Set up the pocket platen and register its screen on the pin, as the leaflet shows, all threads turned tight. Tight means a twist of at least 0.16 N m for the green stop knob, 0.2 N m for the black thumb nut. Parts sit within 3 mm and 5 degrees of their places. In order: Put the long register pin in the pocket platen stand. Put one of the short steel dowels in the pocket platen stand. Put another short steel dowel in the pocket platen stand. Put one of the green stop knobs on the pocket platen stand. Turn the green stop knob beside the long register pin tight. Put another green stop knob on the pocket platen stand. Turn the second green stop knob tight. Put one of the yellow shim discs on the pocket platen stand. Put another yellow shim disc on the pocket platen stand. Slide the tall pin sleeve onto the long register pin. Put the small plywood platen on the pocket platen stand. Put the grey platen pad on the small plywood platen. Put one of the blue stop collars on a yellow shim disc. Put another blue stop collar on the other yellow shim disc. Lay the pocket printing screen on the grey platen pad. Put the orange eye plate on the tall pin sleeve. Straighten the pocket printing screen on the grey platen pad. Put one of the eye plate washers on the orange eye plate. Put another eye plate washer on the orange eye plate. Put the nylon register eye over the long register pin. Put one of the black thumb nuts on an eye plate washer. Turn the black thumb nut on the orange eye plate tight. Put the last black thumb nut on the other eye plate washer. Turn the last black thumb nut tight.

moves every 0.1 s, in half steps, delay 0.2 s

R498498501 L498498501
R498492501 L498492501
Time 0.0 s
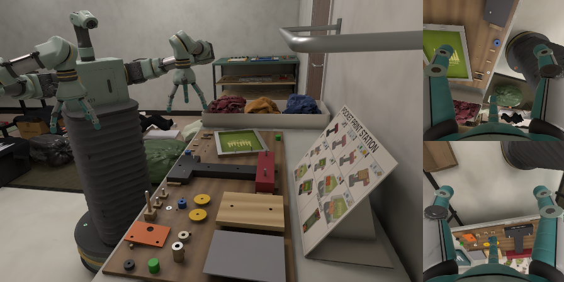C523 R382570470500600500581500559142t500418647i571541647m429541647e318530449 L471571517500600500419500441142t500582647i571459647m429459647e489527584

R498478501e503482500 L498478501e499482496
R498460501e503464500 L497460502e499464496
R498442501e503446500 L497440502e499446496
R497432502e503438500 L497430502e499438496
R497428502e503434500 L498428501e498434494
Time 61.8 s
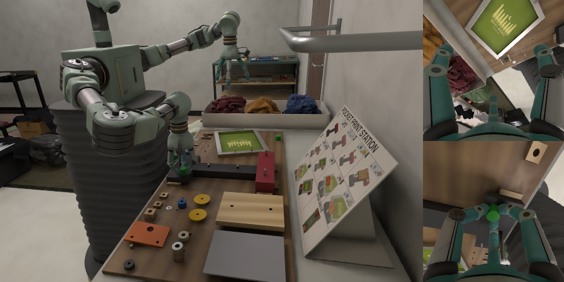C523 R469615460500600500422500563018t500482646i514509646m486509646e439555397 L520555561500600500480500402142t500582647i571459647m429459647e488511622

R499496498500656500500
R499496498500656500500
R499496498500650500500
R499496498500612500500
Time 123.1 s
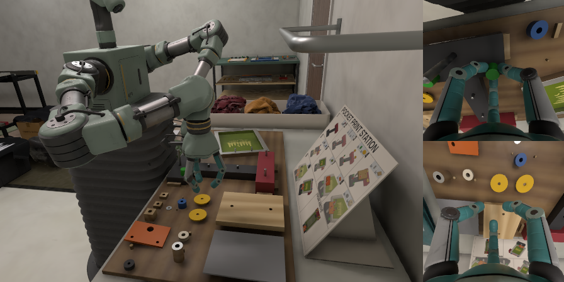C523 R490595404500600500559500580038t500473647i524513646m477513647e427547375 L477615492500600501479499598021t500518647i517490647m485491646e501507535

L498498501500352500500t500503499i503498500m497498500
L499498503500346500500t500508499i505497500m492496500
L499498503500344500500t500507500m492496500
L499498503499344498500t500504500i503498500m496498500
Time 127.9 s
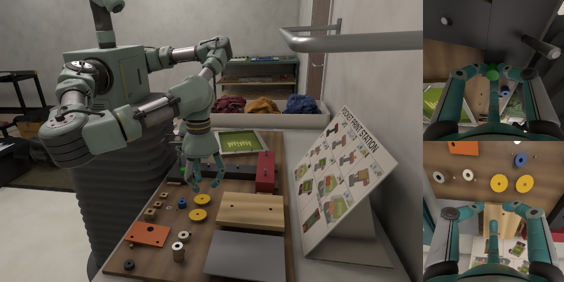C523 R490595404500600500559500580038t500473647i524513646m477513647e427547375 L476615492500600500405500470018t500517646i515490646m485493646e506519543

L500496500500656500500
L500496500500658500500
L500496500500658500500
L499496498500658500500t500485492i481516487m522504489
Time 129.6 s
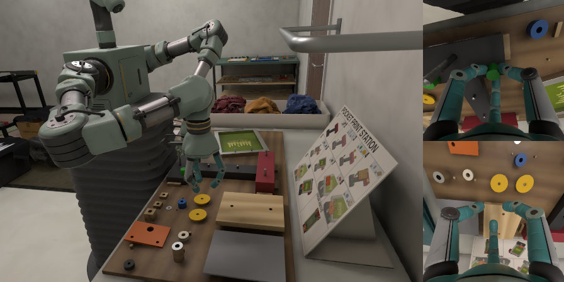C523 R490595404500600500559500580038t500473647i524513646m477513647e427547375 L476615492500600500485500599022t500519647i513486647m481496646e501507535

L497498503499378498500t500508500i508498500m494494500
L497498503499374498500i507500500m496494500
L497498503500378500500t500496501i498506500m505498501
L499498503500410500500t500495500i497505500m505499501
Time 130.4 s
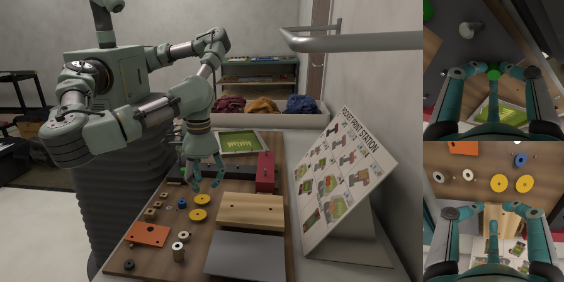C523 R490595404500600500559500580038t500473647i524513646m477513647e427547375 L476615492500600500409500541025t500520647i517490647m482489647e505513540

L499498503498548501500t500494498i494504497m506504497
L499500503500566500500t500486493i484510490m516509490
L497498503500574500500t500479489i477514484m524513484
L499498503500578500500t500484491i483513488m520509488
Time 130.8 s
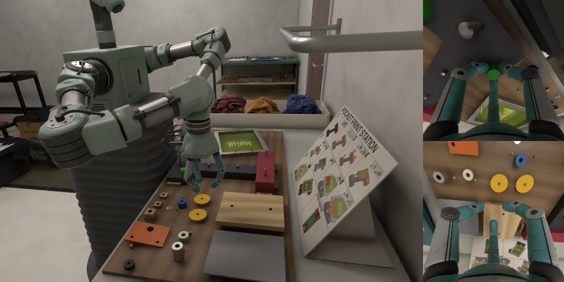C523 R490595404500600500559500580038t500473647i524513646m477513647e427547375 L476615492500600500415500552020t500518647i515490647m483492647e504512539

L499496503499578498500t500482491i483516487m523509487e490478484
L499496503499578498500t500481489i483520485m527509484
L501496504499580498500t500479488i482523484m530508482
L501496504500580500500i484524484m531507482
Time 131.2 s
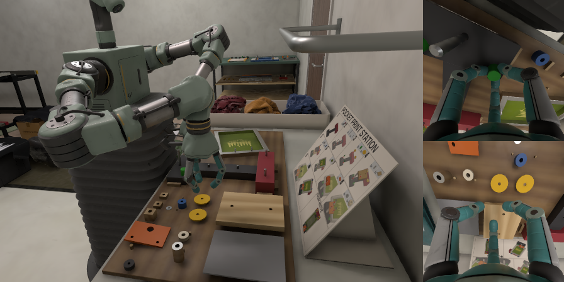C523 R489595404500600500559500580038t500473647i524513646m477513647e427547375 L476615492500600500442500582019t500517646i510486645m482495646e503509537

L503496503500576500500i486526485m532505482
L498496501498556501500i485529483m529502484
L496494499498534501500i486531483m528500485
Lt499479488i487533482m528498485
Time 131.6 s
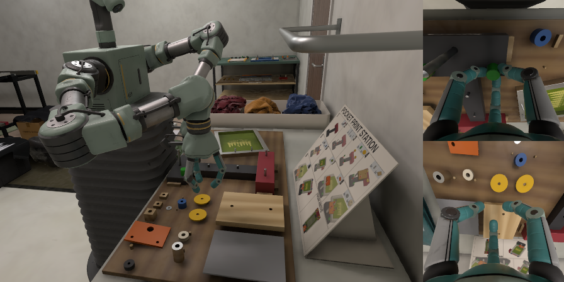C523 R490595404500600500559500580038t500473647i524513646m477513647e427547375 L477616492500600500479500598017t500517646i509484645m485499645e501507535

Lt499479488i487534482m528496485
L496494501t499479489i488535482m529495486
Lt499479489m529494486
Lt499484492i488527487m523497490
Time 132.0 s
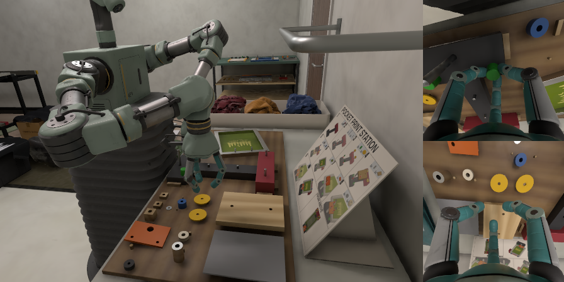C523 R490595404500600500559500580038t500473647i524513646m477513647e427547375 L477616492500600500488500599017t500517646i509484645m485500645e501506535

Lt500495498i494507497m507500498
Lt500501500i498498500m499500500
Lt500502499i499497499m499499499
Lt500503499i501497499m499497499
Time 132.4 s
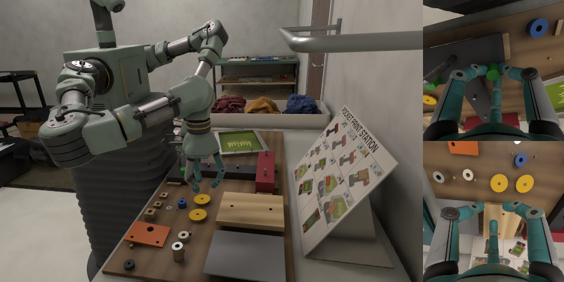C523 R490595404500600500559500580038t500473647i524513646m477513647e427547375 L476615492500600500489500599020t500518647i512486646m482500646e501506535

Lt500503499i502497499m498497499
Lt500508500i509499500m493492500
Lt500506501i510501501m494488501
Lt500504501i508503501m497491502
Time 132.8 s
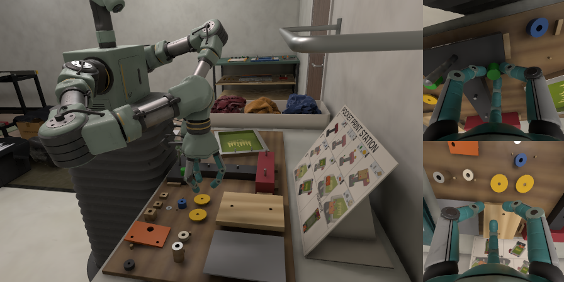C523 R490595404500600500559500580038t500473647i524513646m477513647e427547375 L476615492500600500489500599028t500523646i514483645m479496645e501506535

Li505502501m500495501
Li503502500
hold
Lm500499500
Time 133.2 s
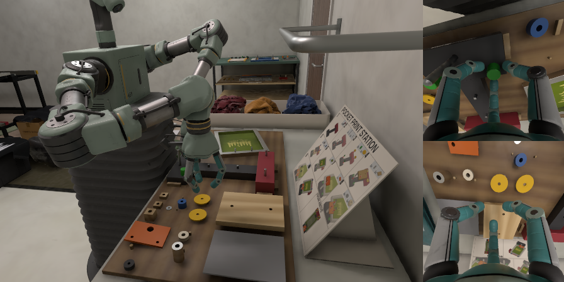C523 R490595404500600500559500580038t500473647i524513646m477513647e427547375 L476615492500600500489500599038t500527647i523486646m476487646e501506535

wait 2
R497502510500492500500 L499490503
R496508518500482500500t500496500i504502500m496502500 L499478503
R492522537500462500500t500488500i511506500m489506500 L499456503500498500500
R490536555500444500500t500488500i511506500m489506500 L500438506500492500500
R488552572500422500500 L505424515500474500500
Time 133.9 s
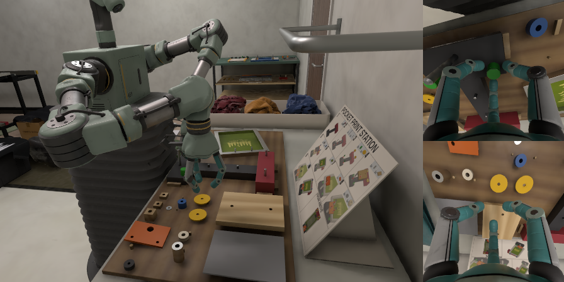C523 R489596406500600500555500583043t500470647i526514646m475515647e427547375 L476614492500600500489500599038t500527647i524486646m476486646e501504536

R486562584500410500500i503502500 L513420525500452500500
R487566586500406500500 L526430542500418500500e499452568
R486564579500410500500 L537444555500390500500
R490556565500424500500 L546458568500366500500
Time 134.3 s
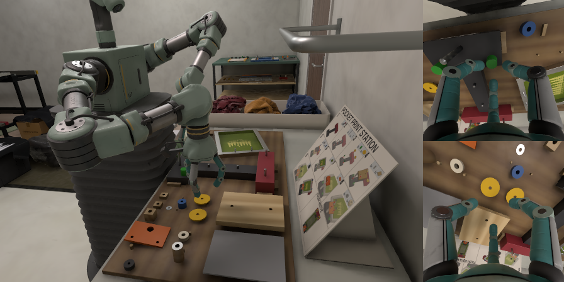C523 R488604416500600500518500598064t500460647i535520646m465520647e431551377 L478603494500600500474500597038t500527647i524486646m476486646e500496543

R491544552500438500500 L551468575500350500500
R492532537500456500500 L552476579500342500500
R494520525500472500500 L553482581500338500500
L556486582500338500500e502502599
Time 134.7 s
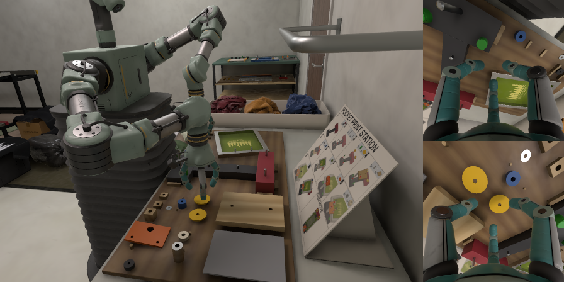C523 R487613426500600500478500598064t500460647i535520646m465520647e434555380 L485596504500600500418500557038t500527647i524486646m476486646e501493558

L556488582500336500500
L556490582500336500500
L556494582500336500500e499532609
L556498582500338500500e498542605
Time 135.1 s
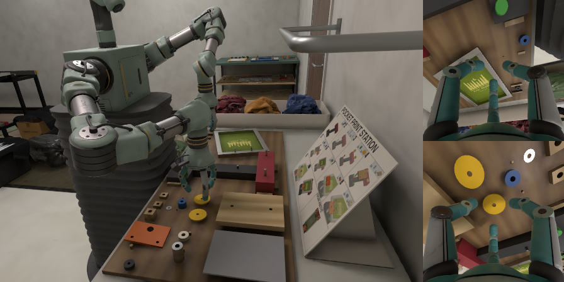C523 R486615428500600500469500595064t500460647i535520646m465520647e435555380 L494594516500600500403500474038t500527647i524486646m476486646e501493574

L555502580500340500500
L551502575502352499500
L543504565502370499500e493538573
L533504550502402499500e495540562
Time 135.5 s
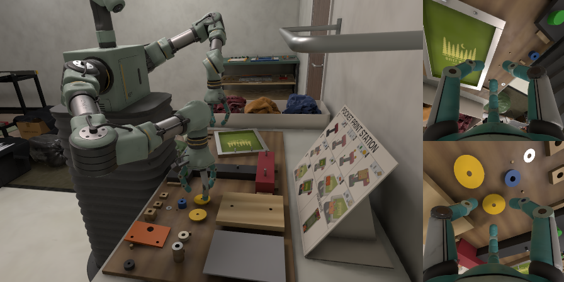C523 R486615428500600500469500595064t500460647i535520646m465520647e435556380 L503594528500600499457499410038t500527647i524486646m476486646e501499590

L521502535500432500500
L511502519500460500500
hold
L501498504
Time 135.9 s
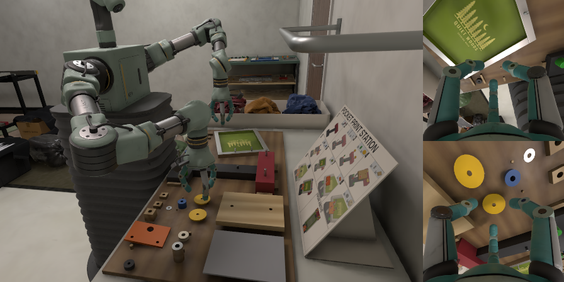C523 R486615428500600500469500595064t500460647i535520646m465520647e435556380 L508595536500600500508500400038t500527647i524486646m476486646e500504599

hold
hold
R496502501500498500500
R496510501
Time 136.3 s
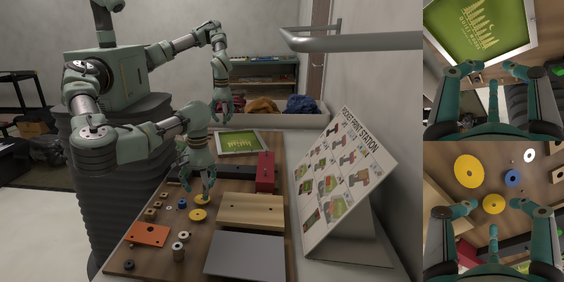C523 R486615428500600500469500595064t500460647i535520646m465520647e435556380 L509595537500600500514500401038t500527647i524486646m476486646e499504599

R496522501
R496532501
R497536503
R497534503t500505500i497498500m504498500
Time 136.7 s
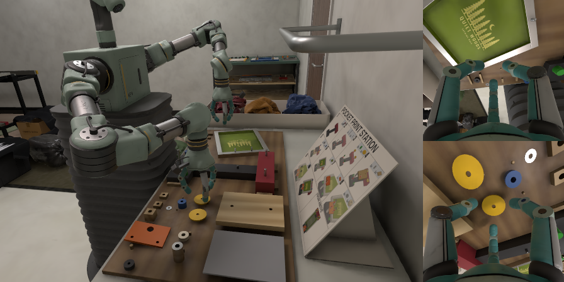C523 R486618428500600500469500595064t500460647i535520646m465520647e434557381 L509595537500600500514500401038t500527647i524486646m476486646e499504599

R499526503i496498500m505497500
R498516501t500505500i496498500
R498508501t500505500i496498500m505497500
Rt500505500i496498500m505497500
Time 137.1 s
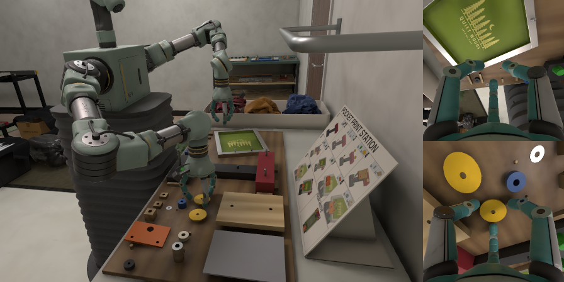C523 R486623428499600500469500595055t500465647i531518646m469518647e434560381 L509595537500600500514500401038t500527647i524486646m476486646e499504599

Rt500505500i496498500m505497500
Rt500505500i496498500m505497500
Rt500502499i499499500m502499499
Rt500505498i495497498m506496497
Rt500507497i491495497m510494496
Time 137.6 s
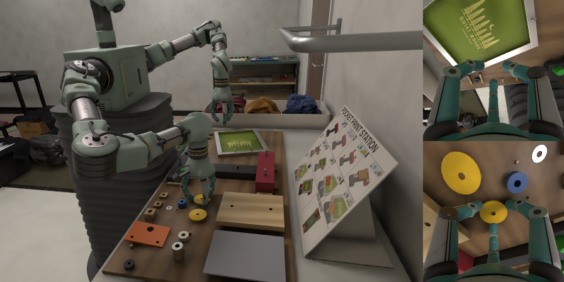C523 R486623428500600500469500595047t500469647i528516647m473516647e434560381 L509595537500600500514500401038t500527647i524486646m476486646e499504599

hold
Rm509495497
hold
hold
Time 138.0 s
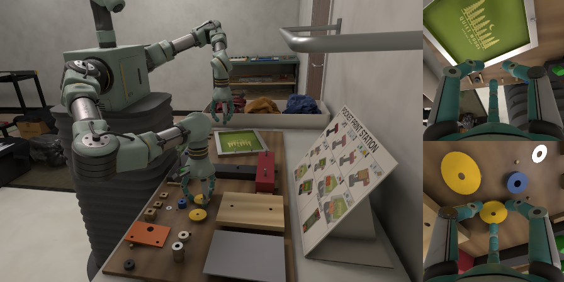C523 R486623428500600500469500595045t500470646i527516646m474516646e434560381 L509595537500600500514500401038t500527647i524486646m476486646e499504599

R498492501
R501484502
R503468503500496500500
R510452509500490500500
R524438525500472500500
R544428544500452500500
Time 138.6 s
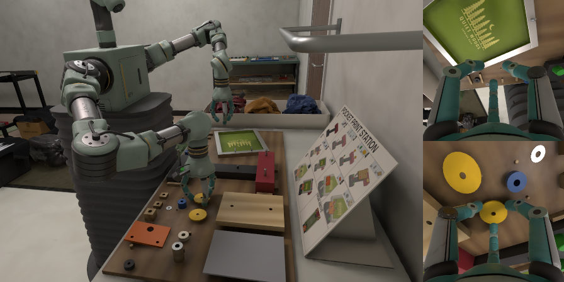C523 R486621428500600500468500595045t500470646i527516646m474516646e435558381 L509595537500600500514500401038t500527647i524486646m476486646e499504599

R571428566500424500500
R593434585500402500500
R610444598500386500500m508494497
R618452608500378500500
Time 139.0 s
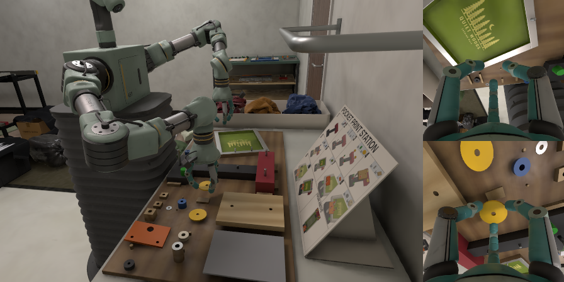C523 R494611435500600500444500583045t500470646i527516646m474516646e447552386 L508595537500600500514500401038t500527647i524486646m476486646e499504599

R624458612500372500500
R625464614501370497500
R627472613501370497500
R627478613501370497500
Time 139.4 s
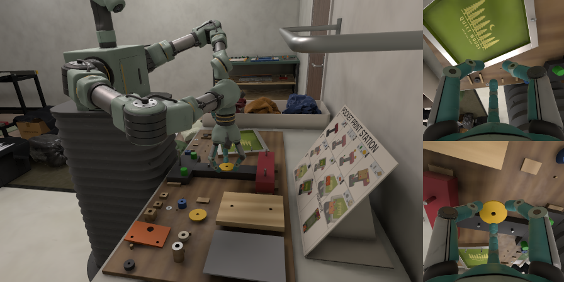C523 R512604451499600500405499532045t500470646i527516646m474515646e467543402 L509595537500600500514500401038t500527647i524486646m476486646e499504599

R623486610499374498500
R617492604499382498500
R599498590501398497500
R577502572501418497500
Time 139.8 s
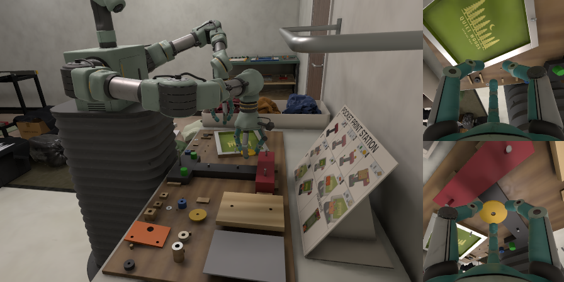C523 R532601469499600500406499465045t500470646i527516646m474515646e481536425 L509595537500600500514500401038t500527647i524486646m476486646e499504599

R551502547501444497500
R529502528501464497500
R515502512
hold
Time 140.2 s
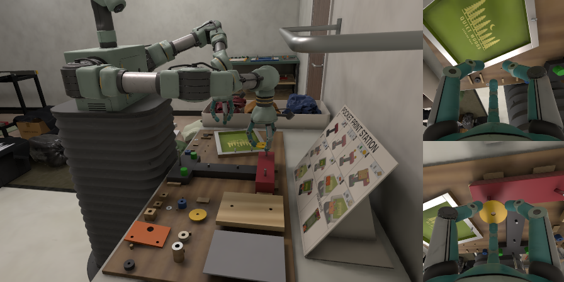C523 R544602480499600500429499429045t500470646i527516646m474515646e486535442 L509595537500600500514500401038t500527647i524486646m476486646e499504599

hold
hold
hold
hold
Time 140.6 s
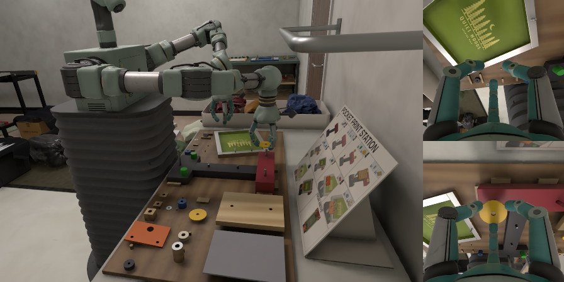C523 R546602481500600500433500425045t500470646i527516646m474515646e486535443 L509595537500600500514500401038t500527647i524486646m476486646e499504599

hold
R494496496
R493496494
hold
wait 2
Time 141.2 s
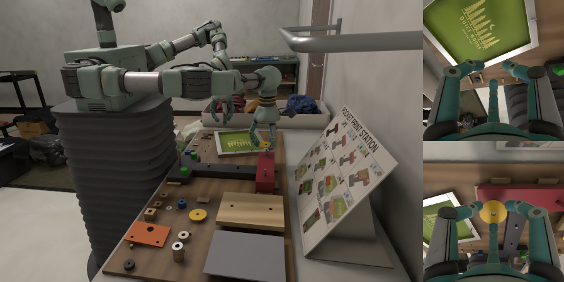C523 R546602480500600500433500425045t500470646i527516646m474515646e486535443 L509595537500600500514500401038t500527647i524486646m476486646e499504599

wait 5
R497500499
R499504496
R499512496
R498520494
R499526496
